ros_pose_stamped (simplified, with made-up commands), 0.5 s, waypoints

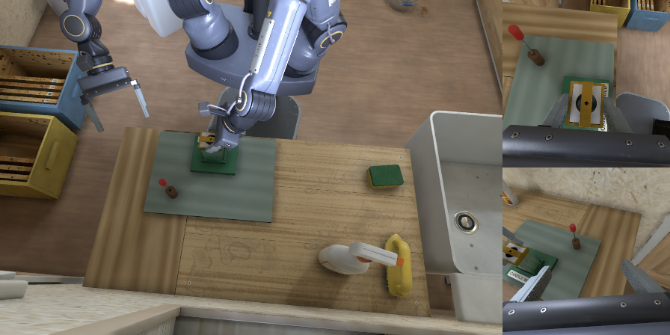R 496 -239 986, 60 44 -67, 59 -81 0, 110. L 457 -21 911, 10 -52 -85, -98 -18 0, 52. Base. Camera 791 171 1647, -36 -8 -93, -25 97 1
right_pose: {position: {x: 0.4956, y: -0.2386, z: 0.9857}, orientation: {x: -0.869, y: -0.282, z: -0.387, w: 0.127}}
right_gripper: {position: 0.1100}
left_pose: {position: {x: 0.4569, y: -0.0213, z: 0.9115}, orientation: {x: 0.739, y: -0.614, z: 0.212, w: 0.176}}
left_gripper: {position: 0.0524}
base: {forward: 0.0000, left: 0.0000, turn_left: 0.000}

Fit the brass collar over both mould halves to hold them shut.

right_pose: {position: {x: 0.4954, y: -0.2385, z: 0.9859}, orientation: {x: -0.869, y: -0.282, z: -0.387, w: 0.126}}
left_pose: {position: {x: 0.4572, y: -0.0212, z: 0.9094}, orientation: {x: 0.739, y: -0.614, z: 0.213, w: 0.176}}
left_gripper: {position: 0.0774}
base: {forward: 0.0000, left: 0.0001, turn_left: 0.000}
